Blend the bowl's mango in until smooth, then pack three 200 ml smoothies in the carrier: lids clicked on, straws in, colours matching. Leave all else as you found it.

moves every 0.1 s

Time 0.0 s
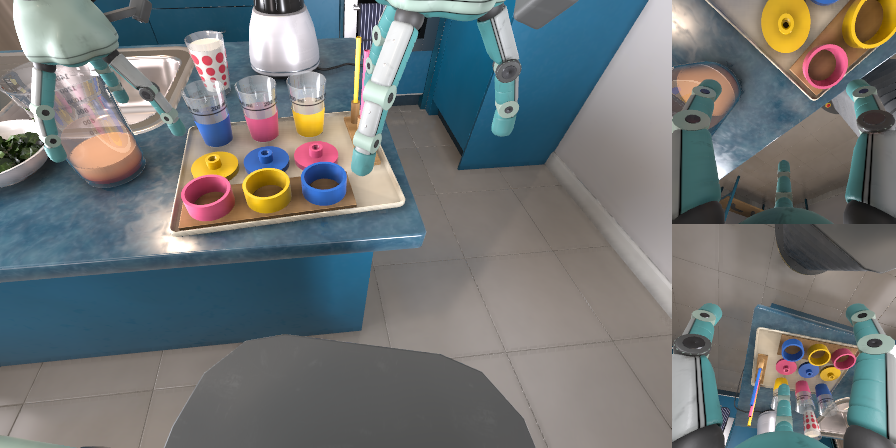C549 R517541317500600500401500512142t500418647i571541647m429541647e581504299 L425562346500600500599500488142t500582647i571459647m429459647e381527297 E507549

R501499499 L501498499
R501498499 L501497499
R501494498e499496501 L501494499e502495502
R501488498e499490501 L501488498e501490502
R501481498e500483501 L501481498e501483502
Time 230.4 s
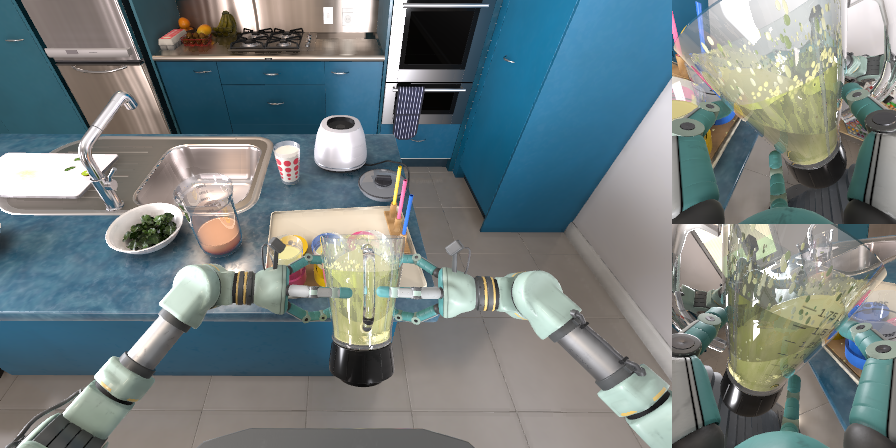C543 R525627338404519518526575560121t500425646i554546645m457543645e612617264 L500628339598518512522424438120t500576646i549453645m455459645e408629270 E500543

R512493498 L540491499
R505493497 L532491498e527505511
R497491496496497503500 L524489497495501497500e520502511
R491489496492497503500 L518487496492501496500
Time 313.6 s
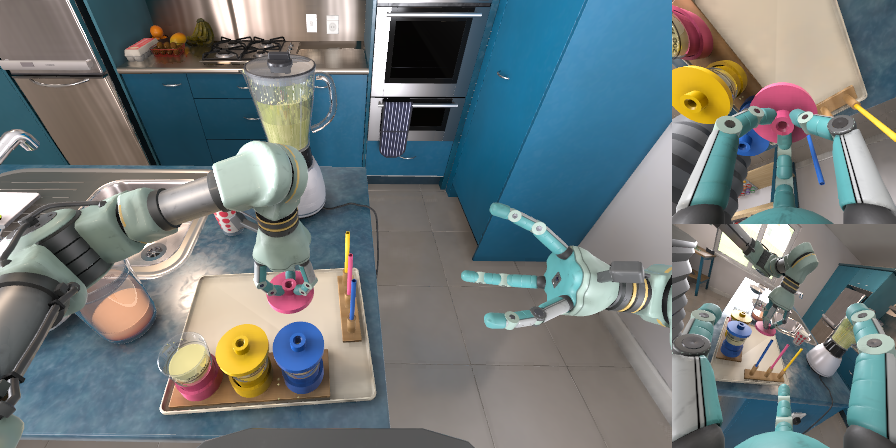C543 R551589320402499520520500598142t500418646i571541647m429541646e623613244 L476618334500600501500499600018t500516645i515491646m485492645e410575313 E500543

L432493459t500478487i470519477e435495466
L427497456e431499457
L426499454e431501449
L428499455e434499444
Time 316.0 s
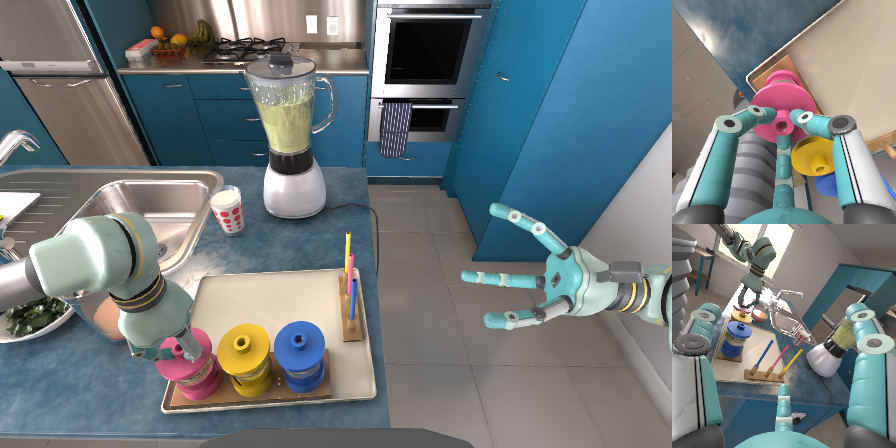C543 R551589321402500520520500598142t500418646i571541647m429541646e623613245 L436627310500600501500499600017t500516645i516491645m485491645e373581282 E500543

hold
L499513498
L499507498
L499498498
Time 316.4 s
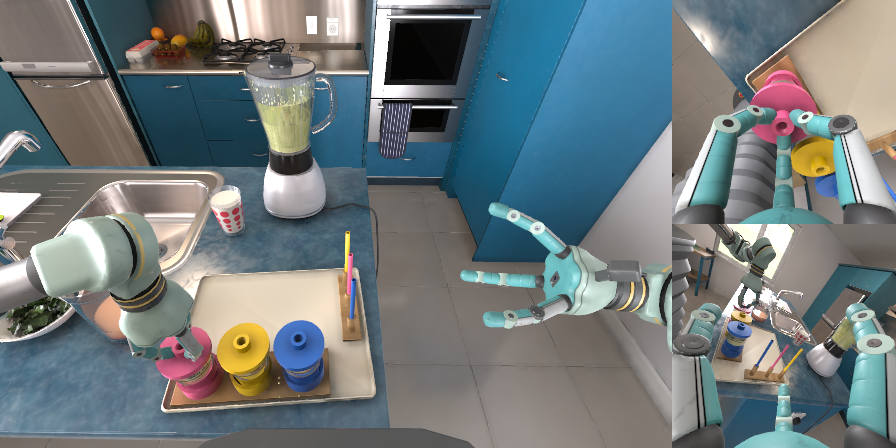C543 R551589321402499520520500598142t500418646i571541647m429541646e623613246 L436627311500600501500499600017t500516645i516491645m485492644e373581282 E500543

L499490498
L499484498
L499481498
L500483497
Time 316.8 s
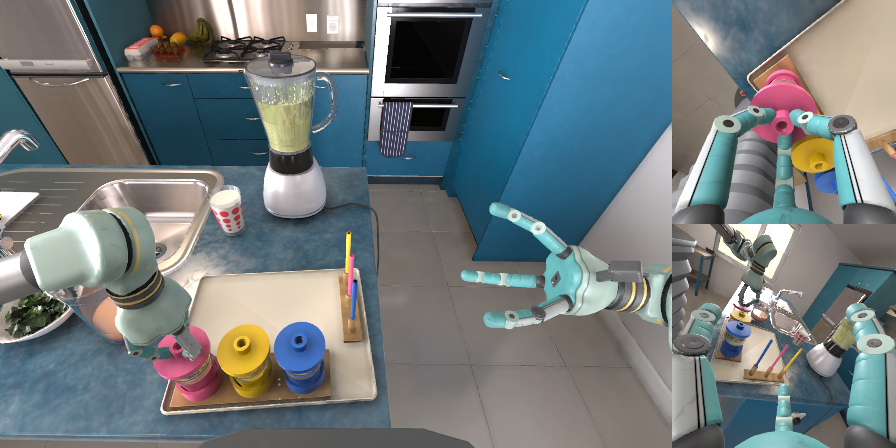C543 R552589320402500520520500598142t500418646i571541647m429541646e624613244 L436625309500600500500500600017t500515645i515491645m485492645e373578281 E500543

hold
L500493498
hold
hold
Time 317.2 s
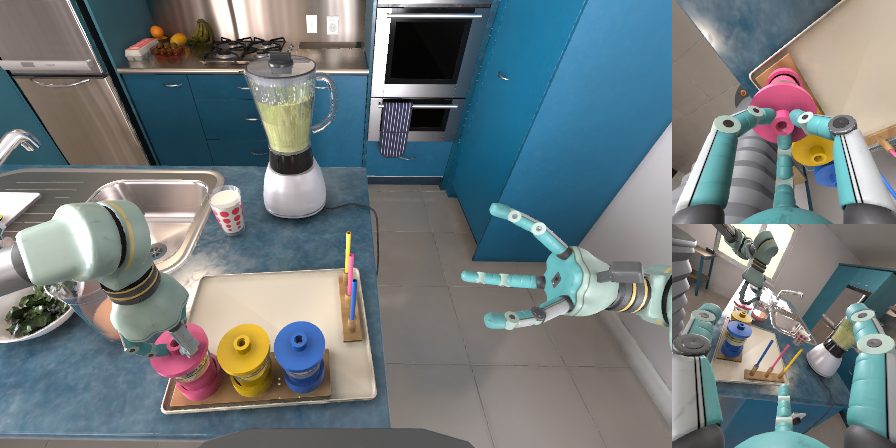C543 R552589320402500520520500598142t500418646i571541647m429541646e624613244 L436622309500600500500500600017t500515645i515491645m485492645e372576283 E500543

hold
Lt500478487i470519477m530515479
L500500498
L500503498
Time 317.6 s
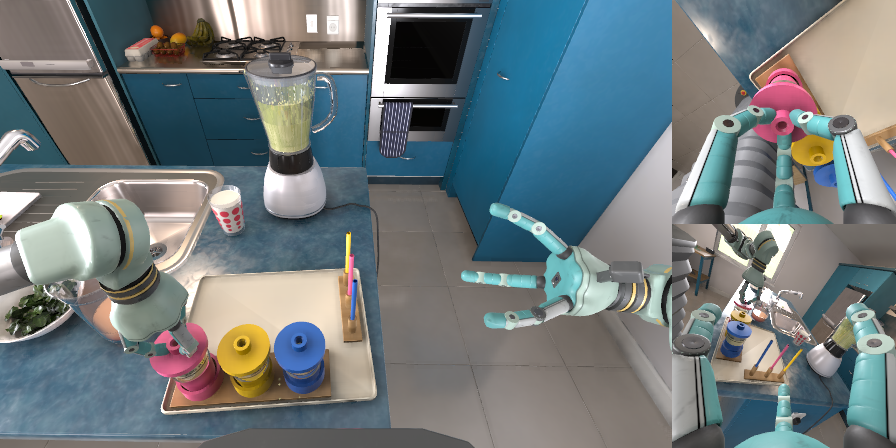C543 R552589320402500520520500598142t500418646i571541647m429541646e624613244 L436622309500600500500500600017t500515645i516491645m485492645e372576282 E500543

L500508499e502512498
L500511499
L500511499
L500509499
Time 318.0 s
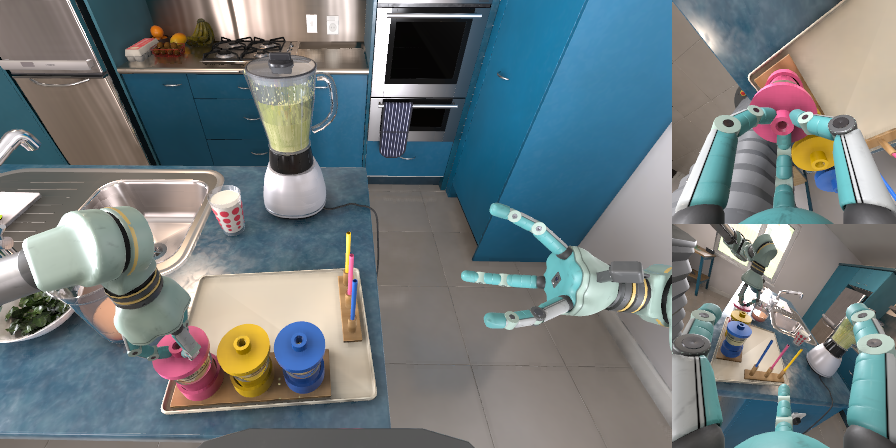C543 R552589320402500520520500598142t500418646i571541647m429541646e624613244 L436625309500600500500500600018t500515645i516491645m485492645e373580281 E500543

L500505499
hold
hold
hold
